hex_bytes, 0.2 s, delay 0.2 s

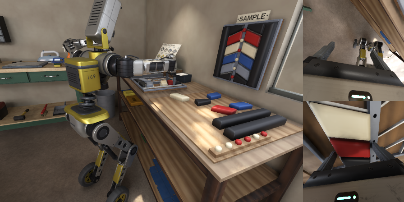R 182 320 1227, 12 98 13, -39 -8 92, 110. L -380 207 1253, 0 100 0, 79 0 -61, 110. Base. Camera 364, 1 39 92, 100 -3 0

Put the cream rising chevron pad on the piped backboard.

84C6EB68682281985300D800800800800800800000800800800
